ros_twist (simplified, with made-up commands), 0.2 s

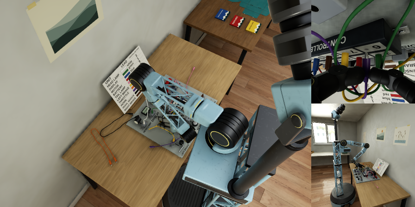R 381 -257 79, 56 -57 -60, 73 68 3, 5, tips 0 -10 158, 30 94 177, 0 18 161, -30 94 176. Base. Camera 168 583 1657, 19 -49 -85, -93 -38 0

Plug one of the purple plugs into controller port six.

twist: {linear: {x: -0.002, y: 0.003, z: -0.019}, angular: {x: -0.13, y: -0.10, z: 0.00}}
gripper: {position: 0.000}
thumb: {thumb_x: 0.000, thumb_y: 0.005, thumb_z: 0.000}
index: {index_x: 0.000, index_y: 0.000, index_z: 0.000}
middle: {middle_x: 0.000, middle_y: 0.000, middle_z: 0.000}
ring: {ring_x: 0.000, ring_y: 0.000, ring_z: 0.000}
cmd_vel: {linear: {x: 0.000, y: 0.000}, angular: {z: 0.00}}
